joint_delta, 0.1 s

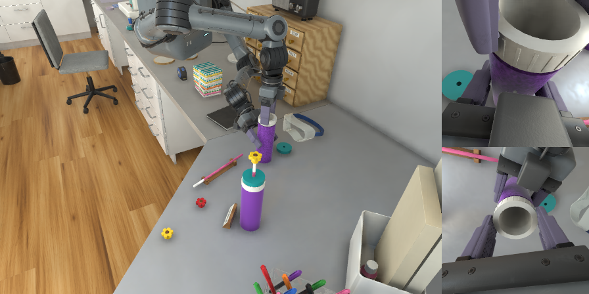R joints 119 36 -123 93 -74 22 138, 535 -260 1020, 0 -1 -100, -10 100 -1, 60. L joints 42 -10 -79 76 25 -57 38, 540 -263 918, 80 -39 -46, -44 -90 0, 65. Torso joints 392. Base. Camera 837 -1113 1567, -40 69 -61, 87 49 -1

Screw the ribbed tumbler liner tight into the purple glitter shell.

R486504521495483491726490 L500500500499500500500490 B500500500
